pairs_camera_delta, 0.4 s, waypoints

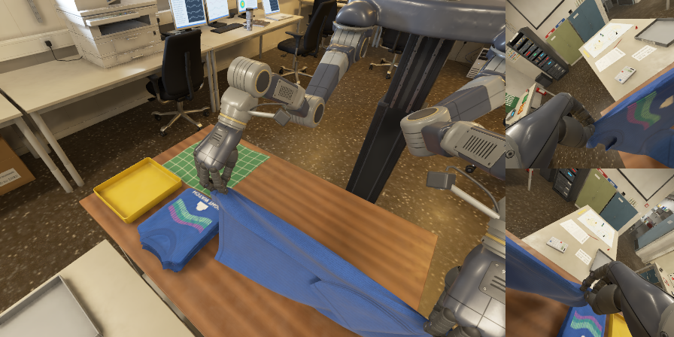R -68 37 558, -1 73 68, -63 53 -58, 0, tips 16 48 121, 29 54 124, 2 56 125, -12 50 122, -28 52 109. L 265 221 362, -2 74 68, 63 -52 58, 0, tips 13 -45 121, 17 -59 125, 4 -57 125, -12 -52 122, -28 -54 110. Base. Camera 1514, 1 -73 -68

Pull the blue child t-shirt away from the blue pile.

R: position x=-7 y=-34 z=-42 rotation rx=-0.1 ry=+0.0 rz=+0.0 thumb thumb_x=+4 thumb_y=+27 thumb_z=-16 index index_x=-8 index_y=-16 index_z=-8 middle middle_x=+2 middle_y=-11 middle_z=-5 ring ring_x=+0 ring_y=+1 ring_z=+0 little little_x=+0 little_y=+0 little_z=+0 | L: position x=-5 y=-33 z=-41 rotation rx=+0.0 ry=+0.0 rz=+0.1 thumb thumb_x=+7 thumb_y=-28 thumb_z=-16 index index_x=+3 index_y=+23 index_z=-10 middle middle_x=+1 middle_y=+12 middle_z=-6 ring ring_x=+0 ring_y=+0 ring_z=+0 little little_x=+0 little_y=+0 little_z=+0 | base forward=+0 left=+0 turn_left=+0.0
